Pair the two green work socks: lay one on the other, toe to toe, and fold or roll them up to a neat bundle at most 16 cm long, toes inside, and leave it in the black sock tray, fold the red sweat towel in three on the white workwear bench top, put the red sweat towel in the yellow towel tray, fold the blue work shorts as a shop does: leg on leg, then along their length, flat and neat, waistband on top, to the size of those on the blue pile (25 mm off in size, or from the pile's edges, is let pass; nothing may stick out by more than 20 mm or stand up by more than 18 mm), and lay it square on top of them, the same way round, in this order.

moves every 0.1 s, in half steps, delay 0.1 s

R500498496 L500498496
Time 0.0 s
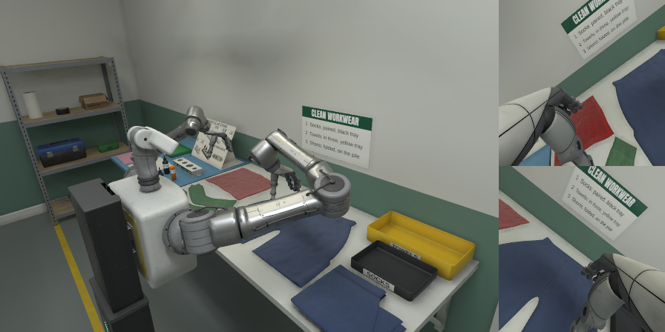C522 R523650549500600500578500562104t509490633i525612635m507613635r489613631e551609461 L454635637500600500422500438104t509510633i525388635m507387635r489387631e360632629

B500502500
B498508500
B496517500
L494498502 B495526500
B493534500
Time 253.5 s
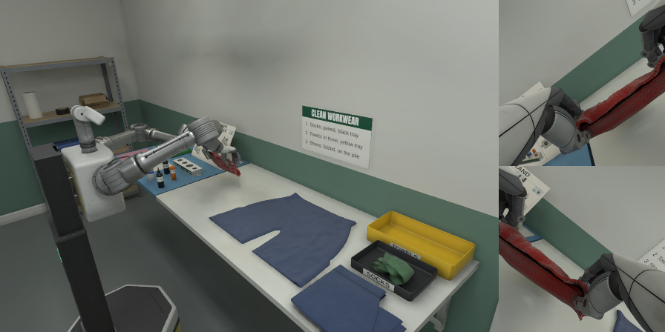C522 R465668676515598511576481563009t517540633i525565635m506566636r489560631e446588573 L433668716514598511422518440011t517459632i525433635m507432635r489437631e323629730

Rt501514495 Lt501489496 B502481500
Rt501514495 Lt501489496 B502476500
Rt501514495 Lt501489496 B503471500
Rt501514495 Lt501489496 B503467500
Rt501514495 Lt501489496 B503462500
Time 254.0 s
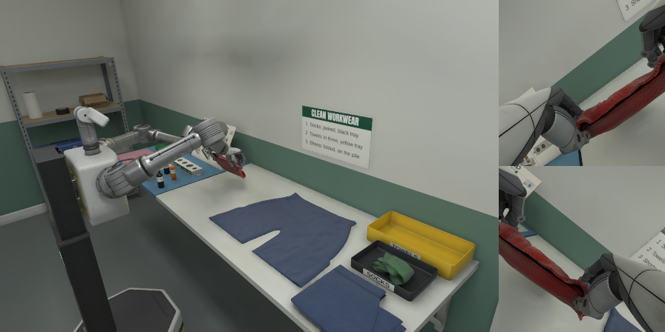C522 R474668666515598511576481563009t517540633i525565635m506566636r489560631e455588564 L442668706514598511422518440011t517459632i525433635m507432635r489437631e332629721

Rt501514495 Lt501489496 B503458500
Rt501514495 Lt501489496 B504454501
Rt501514495 Lt501489496 B505450501
Rt501514495 Lt501489496 B505446500
Rt501514495 Lt501489496 B505442500
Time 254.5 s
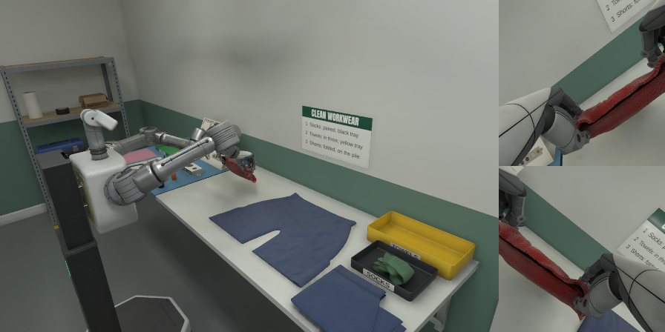C522 R490668649515598511576481563009t517540633i525565635m506566636r489560631e471588546 L458668689514598511422518440011t517459632i525433635m507432635r489437631e348629703

Rt501514495 Lt501489496 B505439500
Rt501514495 Lt501489496 B506436500
Rt501514495 Lt501489496 B506433500
Rt501514495 Lt501489496 B506430501
Rt501514495 Lt501489496 B506428501
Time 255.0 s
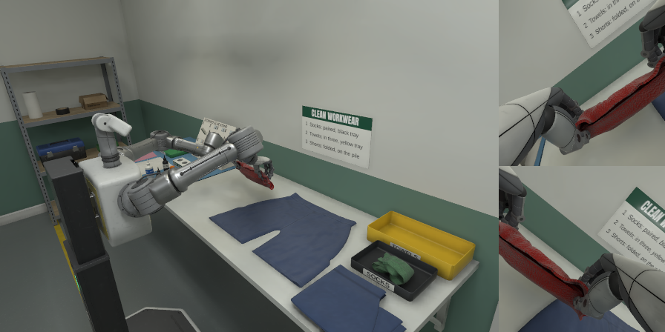C522 R513668624515598511575481563009t517540633i525565635m506566636r489560631e494588522 L481668664514598511422518440011t517459632i525433635m507432635r489437631e371629678

Rt501514495 Lt501489496 B507427500
Rt501514495 Lt501489496 B507425500
Rt501514495 Lt501489496 B507423500
Rt501514495 Lt501489496 B507422500
Rt501514495 Lt501489496 B507422500
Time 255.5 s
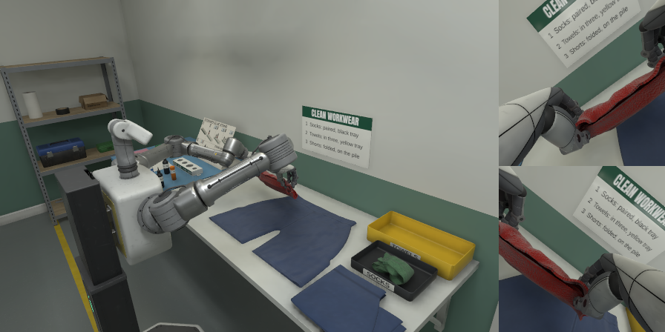C522 R539668596515598511575481563009t517540633i525565635m506566636r489560631e521588493 L508668636514598511422518440011t517459632i525433635m507432635r489437631e398629650

Rt501514495 Lt501489496 B507421501
Rt501514495 Lt501489496 B507420501
Rt501514495 Lt501489496 B507421500
Rt501514495 Lt501489496 B507421500
Rt501514495 Lt501489496 B507422500
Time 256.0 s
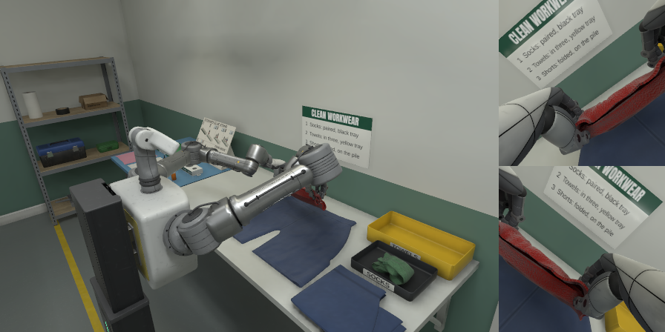C522 R567668566515598512575481563009t517540633i525565635m506566636r489560631e548588464 L535668606514598511422518440011t517459632i525433635m507432635r489437631e425629620

Rt501514495 Lt501489496 B507423501
Rt501514495 Lt501489496 B506425500
Rt501514495 Lt501489496 B506426500
Rt501514495 Lt501489496 B506428500
Rt501514495 Lt501489496 B506431501
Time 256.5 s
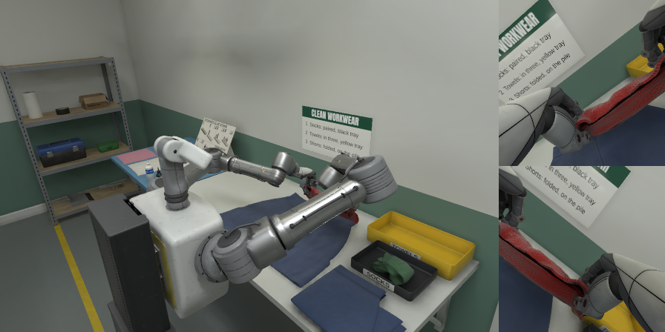C522 R593668537515598512575481563009t517540633i525565635m506566636r489560631e575588435 L561668577514598511422518440011t517459632i525433635m507432635r489437631e451629591

Rt501514495 Lt501489496 B506433500
Rt501514495 Lt501489496 B506436500
Rt501514495 Lt501489496 B506439500
Rt501514495 Lt501489496 B505443501
Rt501514495 Lt501489496 B505446501
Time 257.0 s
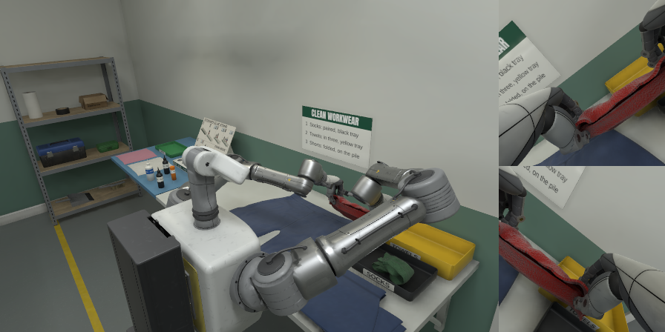C522 R616668514514598512575481563009t517540633i525565635m506566636r489560631e597588412 L584668554514598512422518440011t517459632i525433635m507432635r489437631e474629568

Rt501514495 Lt501489496 B504450500
Rt501514495 Lt501489496 B504453500
Rt501514495 Lt501489496 B503458500
Rt501514495 Lt501489496 B503462500
Rt501514495 Lt501489496 B503467500
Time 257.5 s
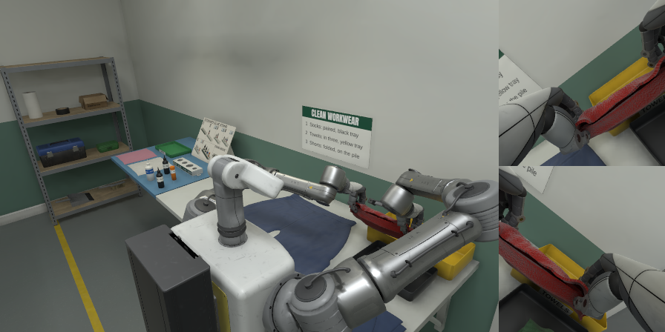C522 R632668497514598512575481563009t517540633i525565635m506566636r489560631e613588395 L600668537514598512422518440011t517459632i525433635m507432635r489437631e489629550

Rt501514495 Lt501489496 B503471500
Rt501514495 Lt501489496 B502476500
Rt501514495 Lt501489496 B502481500
Rt501514495 Lt501489496 B502486500
Rt501514495 Lt501489496 B501490500
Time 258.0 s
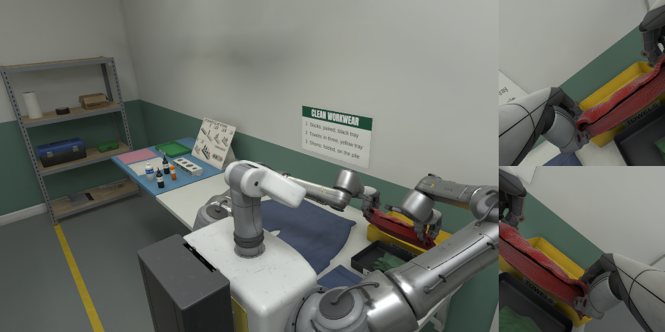C522 R640668488514598512575481563009t517540633i525565635m506566636r489560631e621588386 L608668528514598512422518440011t517459632i525433635m507432635r489437631e497629542

Rt501514495 Lt501489496
Rt501514495 Lt501489496
Rt501514495 Lt501489496
Rt501514495 Lt501489496
Rt501514495 Lt501489496
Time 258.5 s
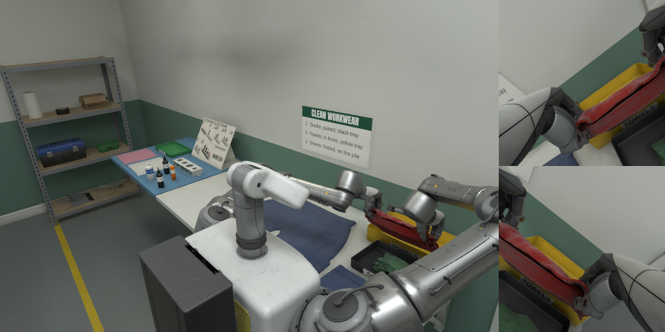C522 R640668488515598512575481563009t517540633i525565635m506566636r489560631e622588385 L608668528514598511423518439011t517459632i525433635m507432635r489437631e498629541

Rt501514495 Lt501489496
Rt501514495 Lt501489496
Rt501514495 Lt501489496
Rt501514495 Lt501489496
Rt501514495 Lt501489496
Rt501514495 Lt501489496
R500498498t501514495 L500498498t501489496
R504496500t501514495 L504496500t501489496
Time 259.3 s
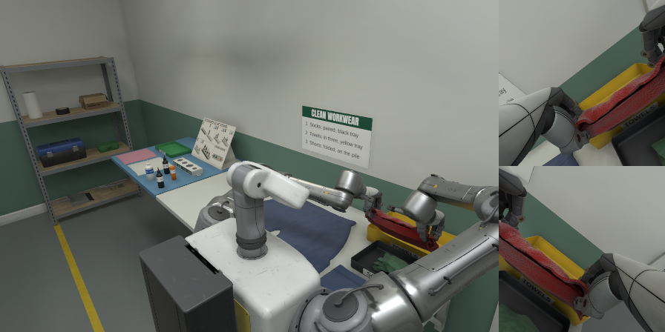C522 R640668488515598512575481563009t517540633i525565635m506566636r489560631e622588385 L608668527514598511423518439011t517459632i525433635m507432635r489437631e498629541

R512496503t501514495 L512496503502500498500t501489496
R522496507502502498500t501514495 L524496506t501489496
R531496510504502496500t501514495 L534496508502500496500t501489496
R537494512t501514495 L539492511502502496500t501489496
R539494515504502496500t501514495 L541492513502502496500t501489496
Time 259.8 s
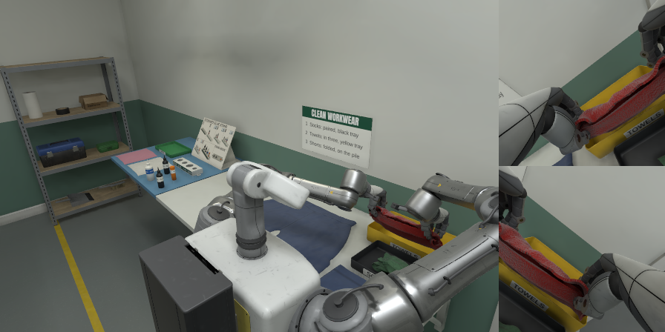C522 R647667490516598513576479562009t517540633i525565635m506566636r489560631e622590386 L615667530516598513423520440011t517459632i524433635m507432635r489437631e503629539

R539494517504502496500t501514495 L541492513504500494500t501489496
R537496516504502494500t501514495 L541496515504500494500t500489496
R537496516t501514495 L539496517504500494500t500489496
R537496518504500496500t501514495 L537498516t500489496e529502484
R535496520504500496500t501514495 L535498518502500494500t500489497e527502486
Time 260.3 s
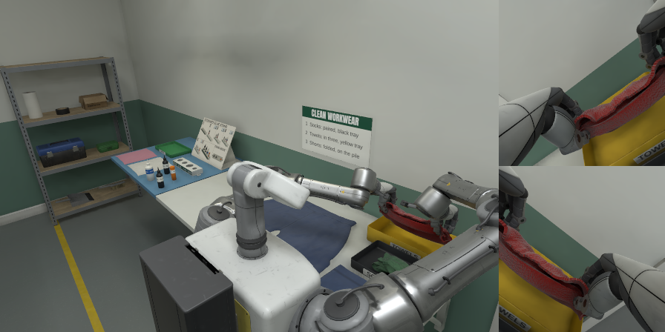C522 R657667495519597515576476561009t517540633i525565635m506566636r489560631e623593390 L626666534519597515423524441010t517459632i524433635m507432635r489437631e510630536

R533498522504500494500t501514495 L535498518504502494500t500489497
R531500522504502494500t501514495 L533498522504500494500t500489496
R532500524504502494500t501514495 L532500524504500494500t501488496r500501500
R532508526504500494500t501514495 L532508526504500494500t501489496m500506498
R534514526504500494500t501514495 L534514528504500494500t501489496
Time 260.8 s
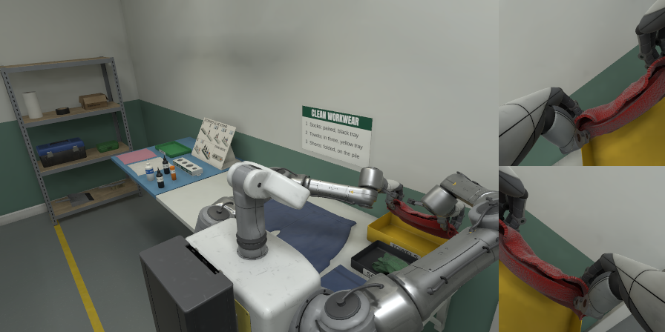C522 R666667502523596518575471560009t517540633i525565636m506566636r489560631e622598395 L636667540523596518424529442010t517459632i524433635m507432636r489438631e516631532

R534520528504500494500t501514495 L534518528504500494500t501489496
R534524526504500494500t501514495m500493497 L532524526504500494500t500489496
R530526524t501513495 L529528524502500494500t500489497
R525528520504500496500t501513495 L525528520502500496500t500489497e526518478
R517530513t501513495 L517530515502500496500t500489497e521518481
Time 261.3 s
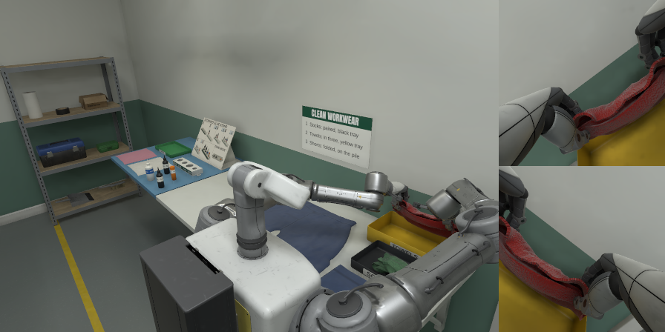C522 R675674509526595520574467559009t517540633i525565636m506566636r489560631e621608403 L644674548526595520425533442010t517459633i524433635m507432636r489438631e522636527

R511532509t501514495 L511532509t501488496i499511497r500501500
R506536504t501514495 L506538506t501488496r500502500
R504540504t501514495 L504540502t501488496
R502544502t501514495 L504544502500500500500t501488496m499507498
R500546500500500502500t501513495 L502544500500500502500t501488496
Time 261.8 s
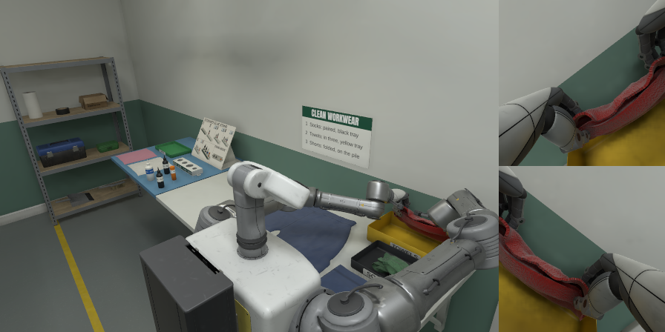C522 R678684511526594521574467559009t517540633i525565636m506566636r489560631e620616407 L647684550527594520425533443010t517459633i525434636m507433636r489439632e524642524

R496544496498500504500t501513495 L498542498498500504500t501487495i499511496
R491538491493500508500t501514495 L490538493493500508500t501487495
R481534487489500511500t501514496r500499500 L481534485489500513500t501487495
R475530482487500515500t501514496 L475532480487500517500t501487495m500506497e506492494
R473530478487500517500t501514496 L475528480487500517500t501486495
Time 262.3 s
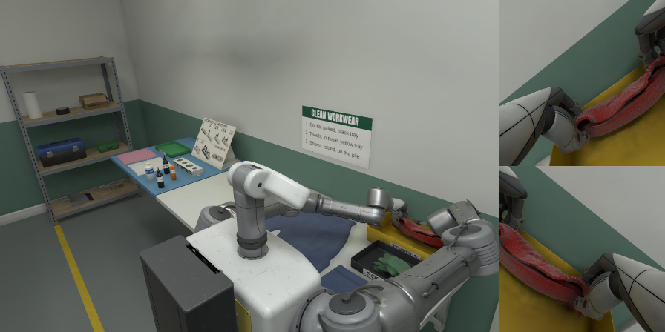C522 R675695509518597514576477561009t517540633i525565635m506565636r489560631e619622408 L644695547518597514423523441009t517460633i525435635m506434636r489439631e525644523

R475526478489500517500t501514495 L477526480487500517500t501486496
R477524480489500515500t501515495r500499500 L477524482489500515500t501486495
R481520483491500511500t501515495i499489497 L481518485491500511500t501486495
R485512489493500508500t501515495 L485512489493500508500t501486495r500501500
R491504491496500504500t501515495 L490504493496500506500t501486495
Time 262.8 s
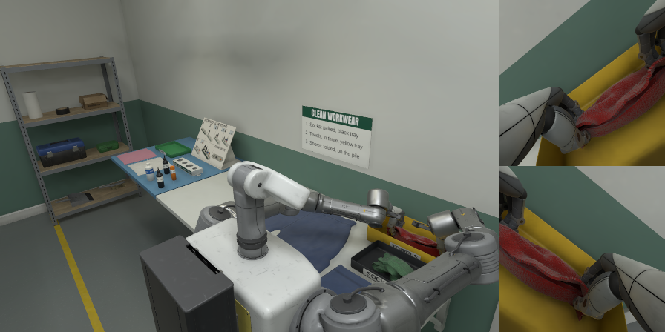C522 R670701505507600506578491562009t517539634i525564635m506565635r489559632e620626407 L639701543507600505421509439009t517460633i525435635m506434635r489440631e525644523

Rt501516494m500494498r500498500 Lt501486495
R496500496t501516494 Lt501486495
Rt501516494m500494498 Lt501486495
Rt501516494 Lt501486495
Rt502517494 Lt501486495
Rt502517494 Lt501486495
Rt502517494 Lt501486495
Rt502517494 Lt501486495
Rt502517494 Lt501486495
Rt502517494 Lt501486495
Rt502517494 Lt501486495
Rt501515495 Lt501486495
R496500498500500502500t501514495i499492497 L496498498t501486495
R494500498t501513496m500495498 L494498498t501486495
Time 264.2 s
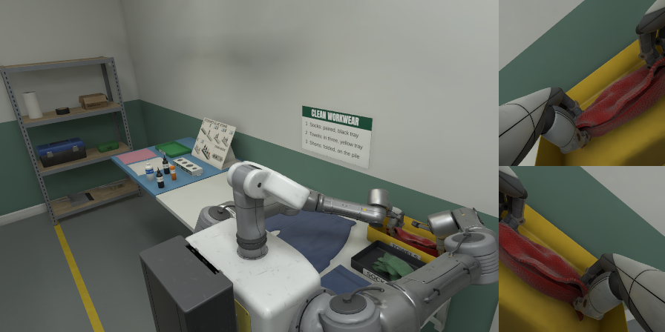C522 R669701504506600504578493562009t517538634i525563635m507564635r489558632e620626407 L639701543506600504421507439009t517460633i525435635m506434635r489440632e526644523

R494498496t501510497i499494498m500497499r500501500 L494498498500500502500t501489496i499508498m500504499r500499500
R494498496498500502500t500505499i499497499m500498500r500504500 L494498498t500497499i499503499m500502499r500496500
R494498496t499496500i500504500m500503500r500509499 L494498496t499506500i500496500m500497500r500491500
R494498496498500502500t500499500i500501500m499500500r500506499 L494498496498500502500t499504501i500499500m500499500r500495500
R494496496498500502500t499496500i500504500m500503500r500507500 L494496496t499506500i500496500m500497500r500494500
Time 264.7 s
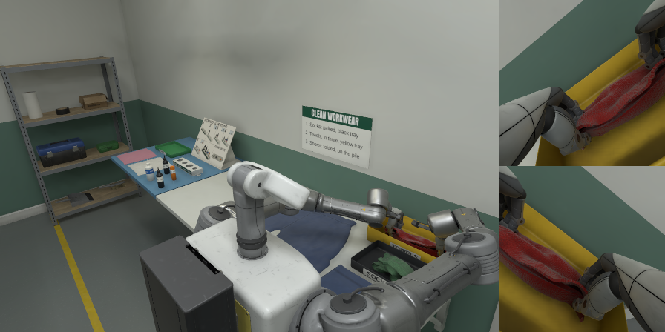C522 R669701504504600503578495562015t516535634i525566635m506566635r488565631e620626407 L638701542504600504421506439017t516466634i525433635m506432635r489433632e525643523

R494496496t500499500i500501500m500501500r500502500 L496494496498500502500i500498500r500498500
R494494496498500502500t499496500i500505500m500505500r500504500 L494494496498500502500t499506500i500494500m500495500r500495500
R494492494498500504500t500499500i500502500m500502500r500501500 L494492496498500504500t500501500i500497500m500499500r500498500
R492492495t499496499i500505499m500505499r500504500 L494492496t500503500i500496500m500496500r500496500
R494492496t500499500i499500500m500501500r500501500 L494492496498500502500t500501500i500499500m500499500r500498500
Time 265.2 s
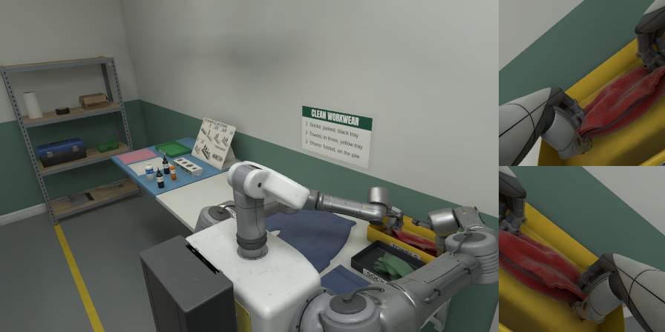C522 R668700503502600501578498562023t515531634i525570635m506570635r488570631e620625406 L637700542502600502421503439027t515471634i525427635m506429635r489428632e525642524

R494492496498500502500t500497500i500503500m500503500r500504500 L494492496498500502500t499504500i500497500m500495500r500495500
R492492495i500501500 L494492498t500501500i500499500m500499500r500499500
R492492495498500502500t499495500i500505500m500505500r500506500 L494492496500500502500t499504500i500496500m500496500r500496500
R494490494t500499500i500501500m500501500r500501500 L492492495498500502500t500501500i500499500m500499500r500499500
R492490495500500502500t500497500i500503500m500503500r500503500 L494490494498500502500t499504500i500496500m500496500r500496500
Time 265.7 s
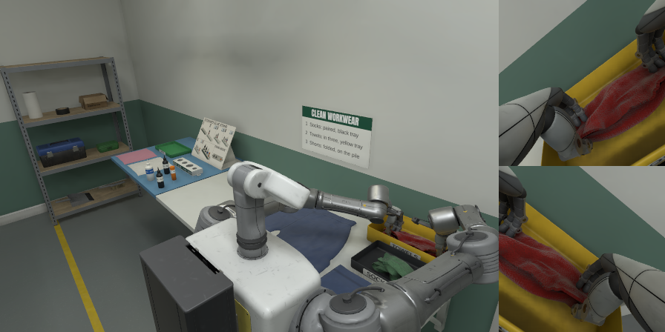C522 R667699502500600500578500562033t515526634i525575635m506575635r488575631e621624406 L636699541501600501421501439035t514475634i525423635m506424635r489423632e525641524

R492490495500500502500t500499500i500501500m501500500r500501500 L494492496498500502500t500501500i500499500m500499500r500499500
R492492493498500502500t499496500i500504500m500504500r500504500 L494492494t499504500i500496500m500496500r500496500
R494492494498500502500t500499500i500501500m500501500r500501500 L494490496500500502500t500501500i500499500m500499500r500499500
R494490494t499497500i500503500m500503500r500503500 L494490496t499504500i500497500m500496500r500496500
R494490494500500502500t499494500i500505500m500505500r500506500 L492490495500500502500t499504500i500497500m500496500r500496500
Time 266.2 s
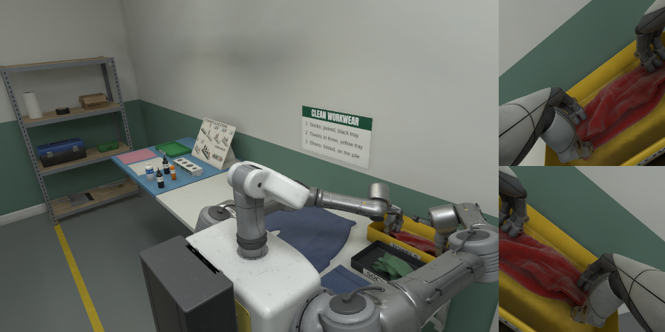C522 R666697501499600499578502562038t514524634i525578635m507578635r488578631e621622405 L635697540499600500421499439042t514478634i525420635m506420635r489420632e525640525

R494492496 Lm500497500
hold
Rt500499500 L498498498
Ri500501500
hold
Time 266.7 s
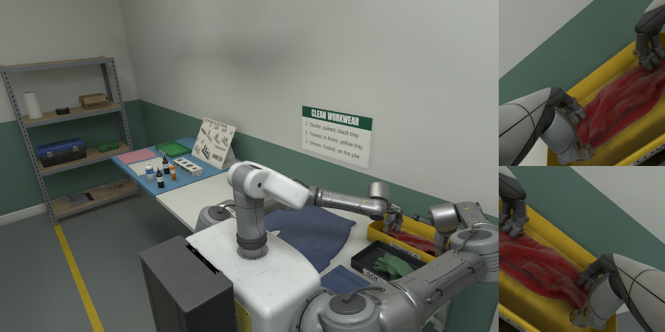C522 R665696501498600499578502562048t513519634i525583635m507583635r488584631e621622405 L634697540498600500421498439048t513481634i525417635m507417635r489416632e524639525

hold
R496498498
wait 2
R494490496m500501500 L496490498498500500500
R492480493t500499500i500501500r500501500 L494482496t500501500i500499500m500499500r500499500
R491466491500500498500m500501500 L491466491
R489452489 L489454491i500499500
R489440489502500498500 L489442491500500498500e495470508
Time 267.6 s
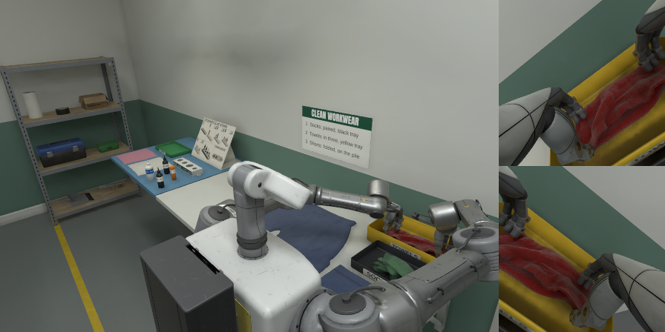C522 R664692500499600499578502562050t513518634i525584635m507584635r488585631e622617402 L633692539498600499421498439049t513482634i525417635m507416635r489416632e523637527

R489436491502498498500 L489438491502500496500e493466510
R489438491 L487436491
R485440489r500499500 L485440487r500501500
R481442483 L481442485
R475444480t500501500i500499500m500499500 L477444480t500499500i500501500m500501500
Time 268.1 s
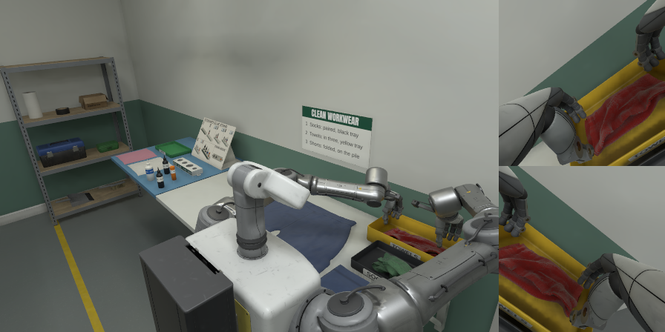C522 R661677498500600500578500563050t513518634i525584635m507584635r488584631e624607397 L631677536501600500421500439050t513482634i525416635m507416635r489416632e519628530

R471448478 L471448478
R471454478 L471454478
R477468482 L477466482
R485480487 L485480487
R492490493
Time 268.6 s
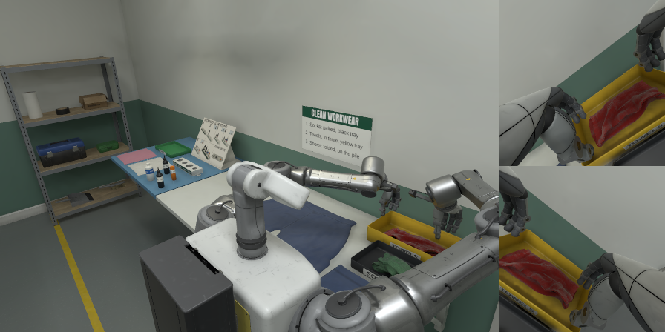C522 R655666493500600500578500563048t513518634i525583635m507583635r488584631e624599391 L625666532501600500421500439048t513481634i525417635m507417635r489416632e515623533

hold
hold
hold
hold
B500505500
B500514500
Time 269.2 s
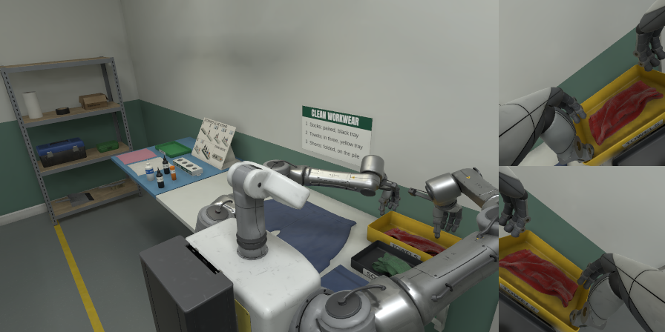C522 R655666493500600500578500563048t513518634i525583635m507583635r488584631e624599391 L624666531500600500421500439048t513481634i525417635m507417635r489416632e515623533

L496498502 B500525500
B500534500
B499544500
B499552499
B500559499
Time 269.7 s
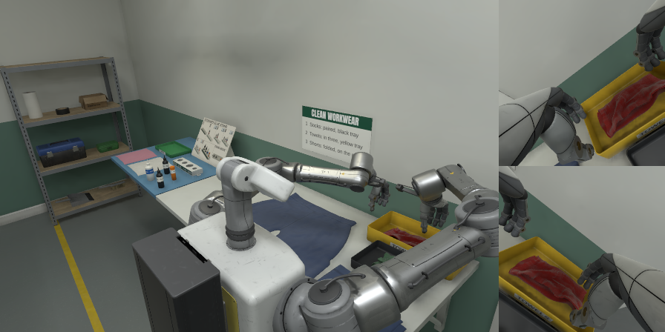C522 R645666505500600500578500563048t513518634i525583635m507583635r488584631e612599406 L614666544500600500421500439048t513481634i525417635m507417635r489416632e503623548

B500564500
B499568500
B499571500
B500572500
B500572500
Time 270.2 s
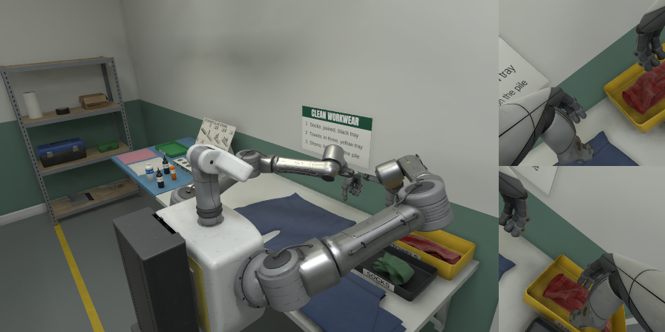C522 R623666532500600500578500563048t513518634i525583635m507583635r488584631e590599433 L593666571500600500421500439048t513481634i525417635m507417635r489416632e482623575

B499570500
B499566499
B500561500
B500555500
B499547500
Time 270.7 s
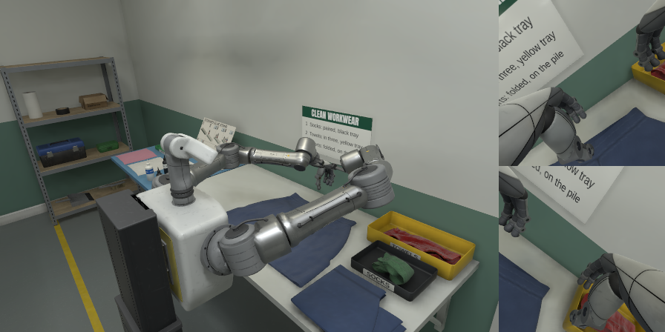C522 R602665559500600500578500562048t513518634i525583635m507583635r488584631e570599459 L572666598500600500421500439048t513481634i525417635m507417635r489416632e461623601

B499539499
R500498494 B500529500
B500519500
B500509501
B501508507
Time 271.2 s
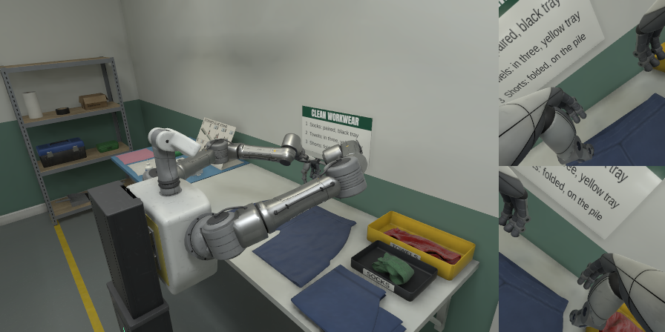C522 R592666571500600500578500562048t513518634i525583635m507583635r488584631e561599469 L562666610500600499420500439048t513481634i525417635m507417635r489416632e453623612

B504515520
B507528536
R489498511498500498500 B509541551
B510551563
B511557571
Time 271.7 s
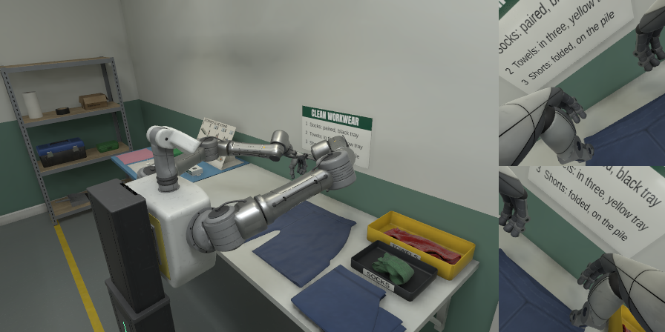C522 R574666602500600500570500571048t513518634i525583635m507583635r488584631e552599504 L540666637500600500428500430048t513481634i525417635m507417635r489416632e425623629

B511559574
B510559574
B510556571
B509550563
B508540552
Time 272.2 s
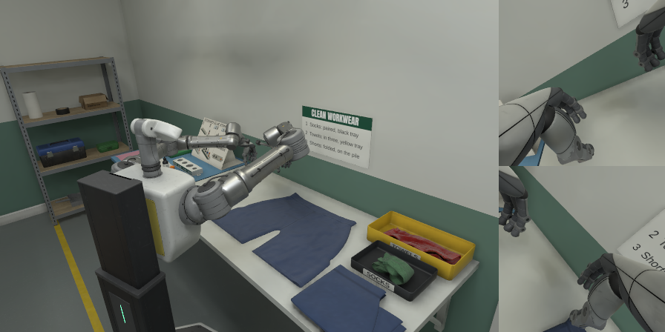C522 R519666663500600500550500587048t513519634i525583635m507583635r488584631e525599561 L477666688500600500448500415048t513481634i525417635m507417635r489416632e370623651

B506529537
B504516521
hold
hold
hold
